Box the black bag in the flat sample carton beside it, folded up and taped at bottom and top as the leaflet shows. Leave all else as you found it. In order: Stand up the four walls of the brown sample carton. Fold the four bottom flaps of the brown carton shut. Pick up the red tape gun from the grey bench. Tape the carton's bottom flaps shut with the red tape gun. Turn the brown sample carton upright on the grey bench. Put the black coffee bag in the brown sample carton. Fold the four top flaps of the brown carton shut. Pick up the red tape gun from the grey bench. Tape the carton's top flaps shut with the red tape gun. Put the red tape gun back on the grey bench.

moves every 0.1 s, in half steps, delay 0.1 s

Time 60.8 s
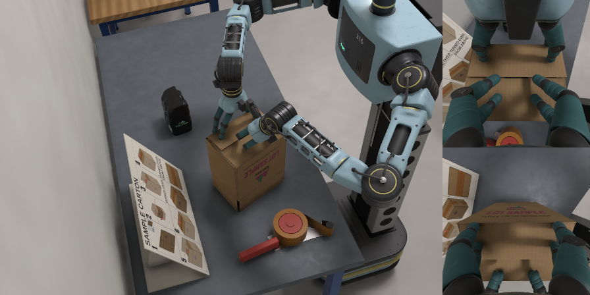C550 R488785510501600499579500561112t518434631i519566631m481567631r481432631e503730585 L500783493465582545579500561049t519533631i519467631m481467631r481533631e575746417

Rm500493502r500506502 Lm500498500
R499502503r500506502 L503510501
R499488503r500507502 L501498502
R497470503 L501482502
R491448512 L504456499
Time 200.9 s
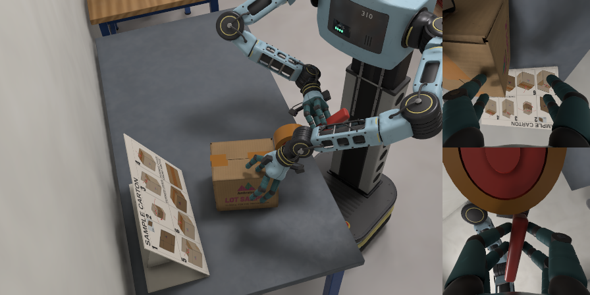C550 R551780496507501400557582504015t519488629i519520631m481514630r481482630e486747584 L502802463441580500507505400094t519556631i519445631m481444631r481555631e605730457

R442458499i502458472m503467478r502538476
R468482501i502458473m503467479r503538477
R492504503498502505500i502458473m503467479r503538476 Li500497500
R505516502498502513500t499517492i502458473m503467479r503538476
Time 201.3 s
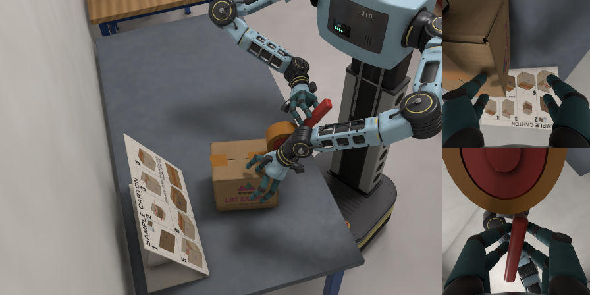C550 R543773495507501400573568505015t519488629i519520631m481514630r481482631e482742592 L502802463441581500507505400094t519556631i519445631m481444631r481555631e605730457

R505516502i503458473m503467479r503538476 Li500496500
Ri503458472m503467479r503538476
R496504501499500509500i503458472m503467479r503538476
Ri503458472m503467479r503538476
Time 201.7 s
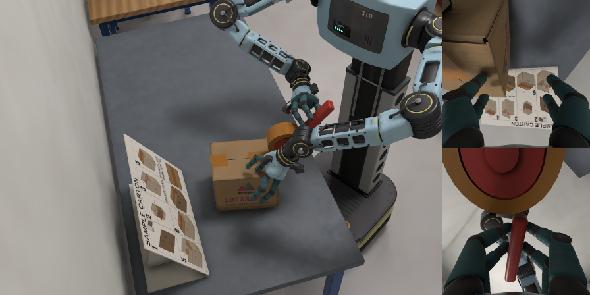C550 R544775496506501400571570505015t519488629i519519631m481514630r481482630e483743590 L502802463441580500507505400094t519556631i519445631m481444631r481555631e605730457

Ri503458472m503467479r503538476
Ri503458472m503467479r503538476
Ri503458472m503467479r503538476
R498496501500502500500i503458472m503467479r503538476
R503492501501502491500i503458472m503467479r503538476 Li500495500
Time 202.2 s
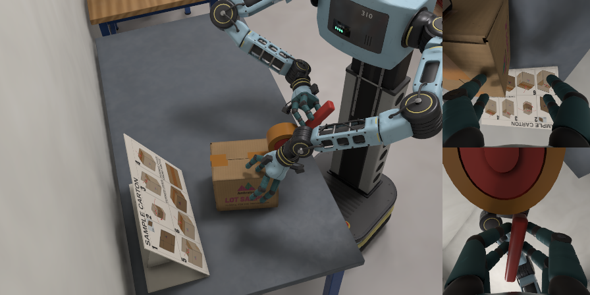C550 R544775496507500400571570505015t519488629i519519631m481514630r481482630e483743590 L502802463441580500507505400094t519556631i519445631m481444631r481555631e605730457

R508488504500502483500i503458472m503467479r503538476
R512482504501500478500i503459472m503467479r503538476 L502520506t500505500i500490500m500495500r500505500
R519462506499500479500t499519490i503459471m503467479r503539474e499494492 L502502506t500517496i500477494m500483496r500517496
R523436505500500483500t499520490i503460472m503467480r503539474 L502482506t500528488i500462481m500472488r500528488
